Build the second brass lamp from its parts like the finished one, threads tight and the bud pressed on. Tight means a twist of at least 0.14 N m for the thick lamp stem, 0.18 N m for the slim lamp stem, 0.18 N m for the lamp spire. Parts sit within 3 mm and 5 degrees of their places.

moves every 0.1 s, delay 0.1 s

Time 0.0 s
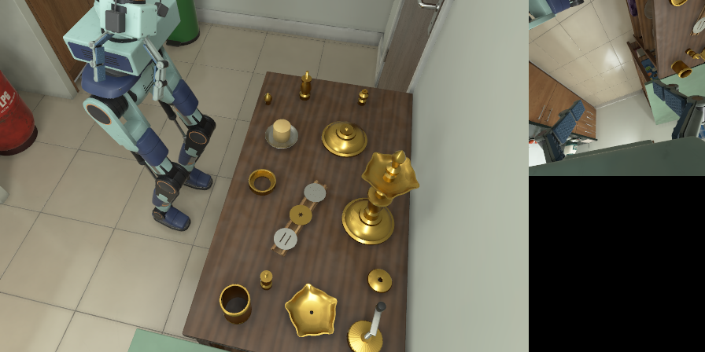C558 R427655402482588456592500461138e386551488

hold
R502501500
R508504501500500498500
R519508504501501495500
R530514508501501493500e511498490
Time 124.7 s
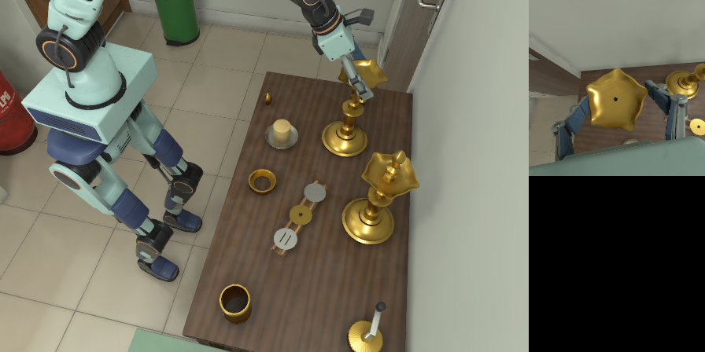C558 R561671429557582500500500400115e448566416

R499504500
R499505500
R500504500
R500504500
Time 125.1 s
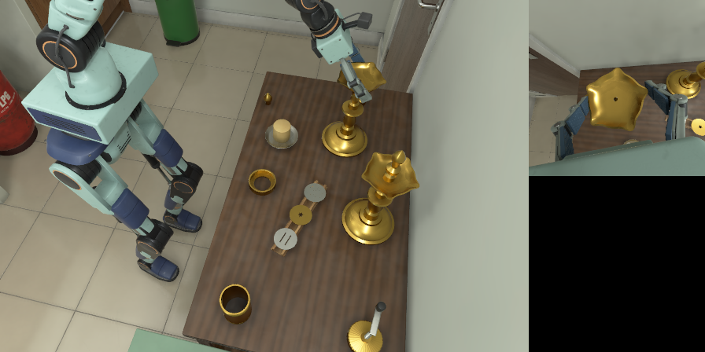C558 R561673429557582500500500400115e449567417

R499504500
R499504500
R499503500
R499503500
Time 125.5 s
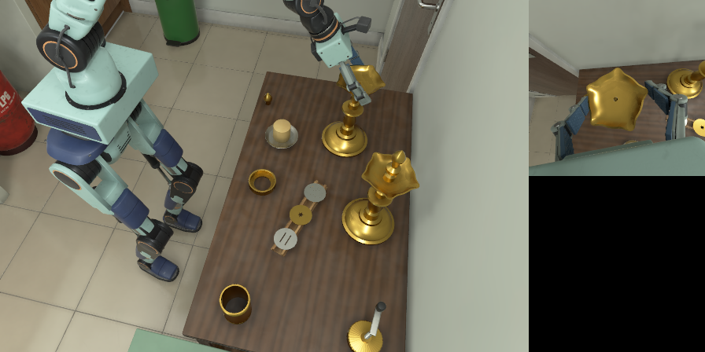C558 R561675429558582500500500400115e450567417

R499504500
R500504500
R500503500
R499503500
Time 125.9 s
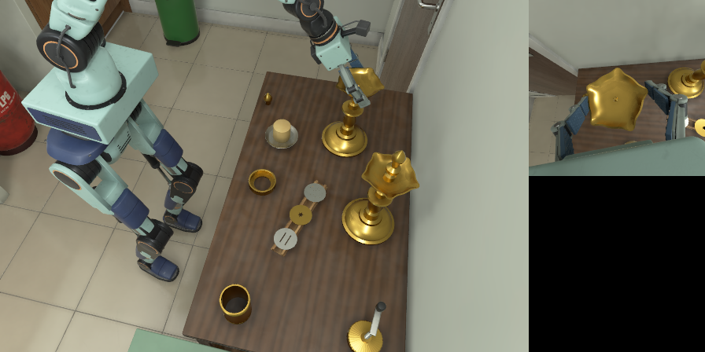C558 R561677429557582500500500400115e451568418

R499503500
hold
hold
R500501500500500500523
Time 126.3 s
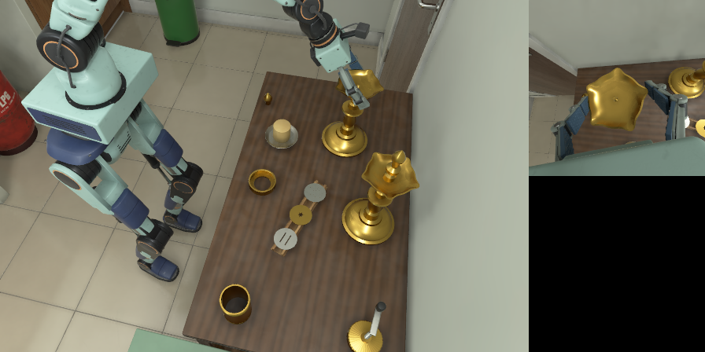C558 R561678429558582500500500400115e451568418

hold
hold
hold
hold
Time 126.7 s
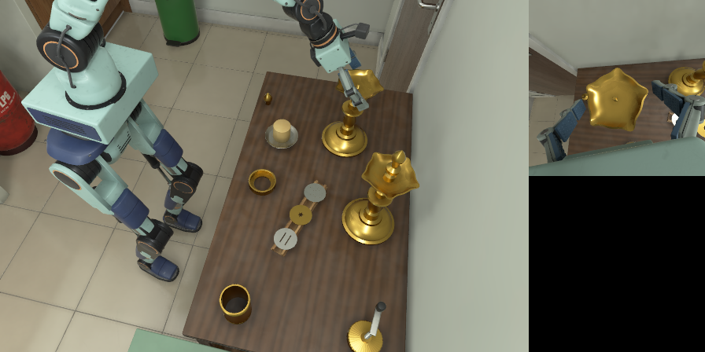C558 R561678429558582500500500400138e452568418

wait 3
R498497500
R495494501
R493489501
R492485503500500500460
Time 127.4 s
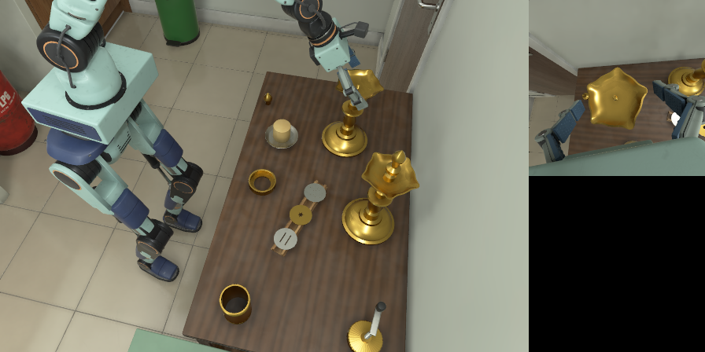C558 R560677429558582500500500400138e449567418

R493481508500499500460
R497478514500498500460
R502479521500497500460
R508482529500496500460
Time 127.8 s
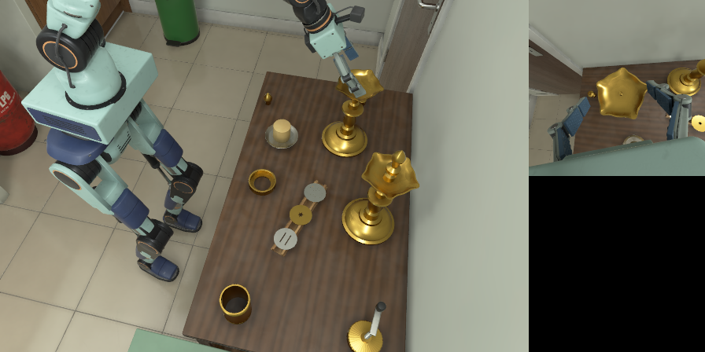C558 R558668433558581501502500400106e444563419

R514488536500496499460
R518496539501496499473
R519507538501495499500e520513508
R517517534500494498500e521516509
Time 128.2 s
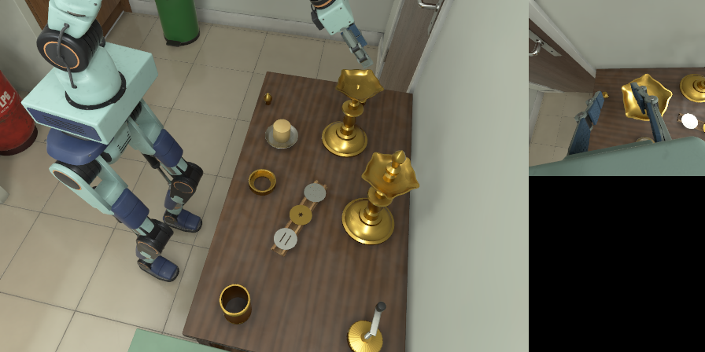C558 R563664447558581504507500400057e448565422

R515527530500494498500
R513534526500495498500
R511540519500496498500
R509544515501496498500
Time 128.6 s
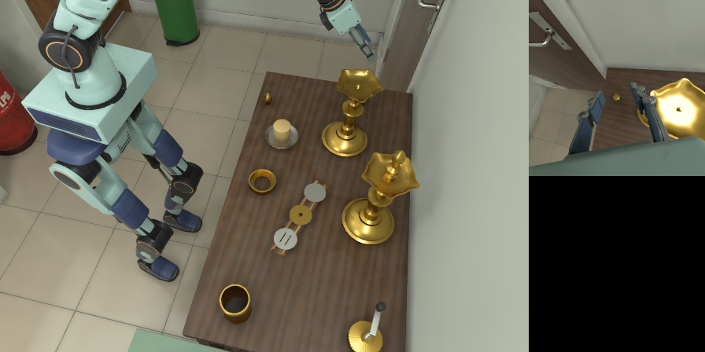C558 R570677462559580509516500401058e460576430

R508545512
R508543508500498499500
R507539505
R506536502
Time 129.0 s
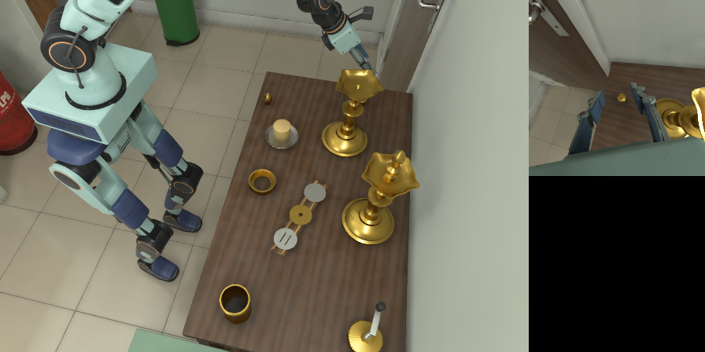C558 R573694467560579512520500402058e466584435

R505529501
R504524501
R503516500
R501511500
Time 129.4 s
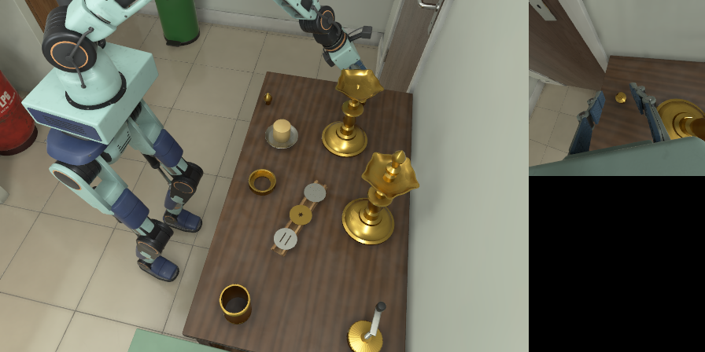C558 R576708468560579512520500402058e472594441

R501504500
hold
R500500500
hold
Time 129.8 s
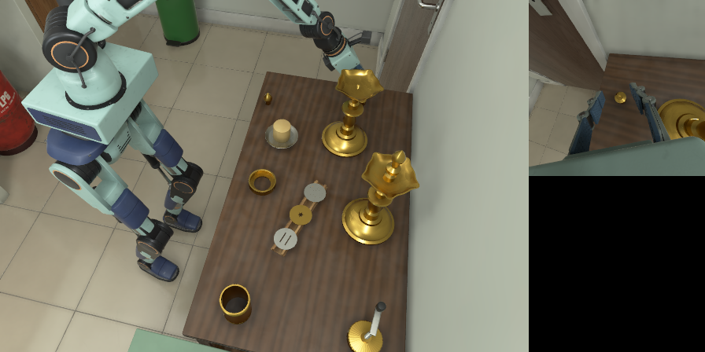C558 R576710468560579512520500402058e472595442

R500501500
R500506500
R501512500
R502520500
R503524500
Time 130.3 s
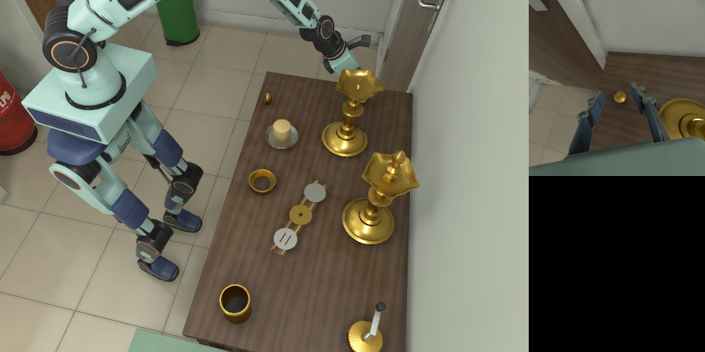C558 R577715468560579512520500402058e474598444

R502525500
R502520500
R501513501
R501507500
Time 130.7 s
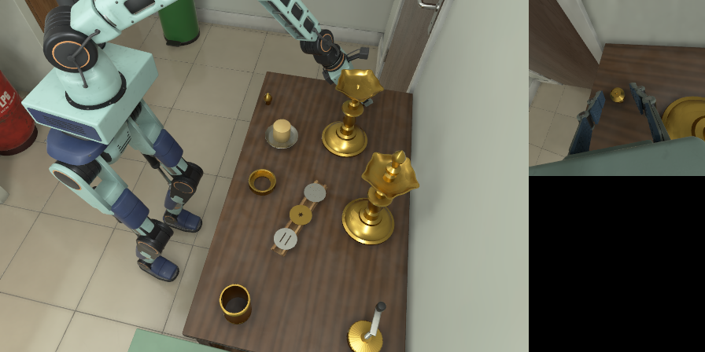C558 R577724468560579512520500402058e476604446

hold
hold
hold
R500500500500500500460
R500500500500500500460
